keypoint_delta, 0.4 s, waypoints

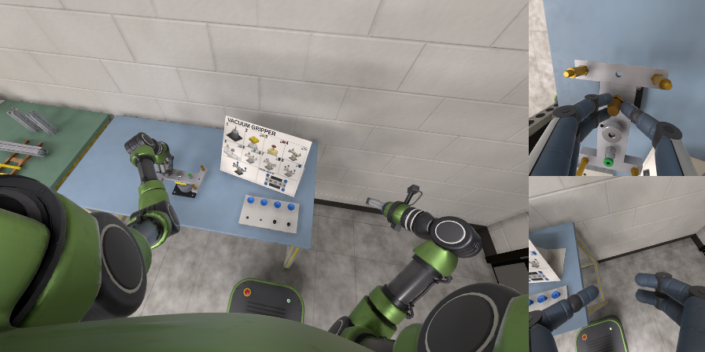R 397 637 277, 23 80 56, 93 -1 -37, 44, tips 0 -31 129, 12 30 131, -12 30 131. L -447 836 542, -3 99 -12, 20 12 97, 10, tips 0 14 146, 12 -15 147, -12 -13 147. Base. Camera 969, 0 85 52, 100 0 0

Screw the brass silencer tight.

R500500499504500499496500503t500500500i500500500m500500500 L513501487492498497466501545t500493498i500505498m500504498 B500500500
